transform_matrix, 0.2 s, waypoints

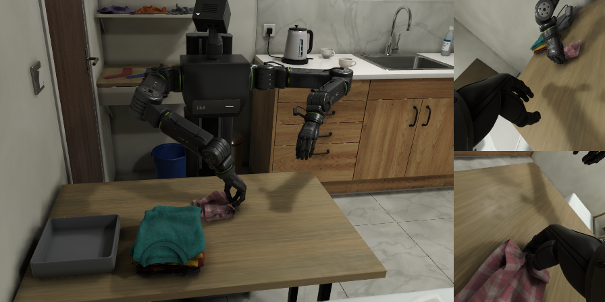R 541 -11 779, 2 -22 -98, -7 97 -22, 0, tips 9 40 101, 17 46 105, 3 50 106, -11 42 102, -23 43 92. L 471 246 902, 14 -10 -99, -81 57 -17, 29, tips 12 -19 104, 18 -61 105, 3 -61 105, -11 -61 102, -23 -63 92. Base. Camera 1656 -239 1489, -89 17 -42, 17 98 2
right matrix: -0.998 -0.068 0.018 0.541 -0.070 0.973 -0.219 -0.011 -0.003 -0.220 -0.975 0.779; gripper: 0.000; thumb: 0.009 0.040 0.101; index: 0.017 0.046 0.105; middle: 0.003 0.050 0.106; ring: -0.011 0.042 0.102; little: -0.023 0.043 0.092
left matrix: -0.575 -0.806 0.139 0.471 -0.818 0.567 -0.098 0.246 0.000 -0.171 -0.985 0.902; gripper: 0.029; thumb: 0.012 -0.019 0.104; index: 0.018 -0.061 0.105; middle: 0.003 -0.061 0.105; ring: -0.011 -0.061 0.102; little: -0.023 -0.063 0.092
base: 0.000 0.000 0.000

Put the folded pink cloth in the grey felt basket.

right matrix: -0.998 -0.068 0.014 0.541 -0.070 0.979 -0.190 -0.014 -0.001 -0.190 -0.982 0.794; thumb: 0.017 0.060 0.089; index: 0.016 0.030 0.097; middle: 0.004 0.040 0.101
left matrix: -0.575 -0.806 0.140 0.471 -0.818 0.567 -0.098 0.246 0.000 -0.171 -0.985 0.902; middle: 0.003 -0.060 0.105; little: -0.023 -0.062 0.092
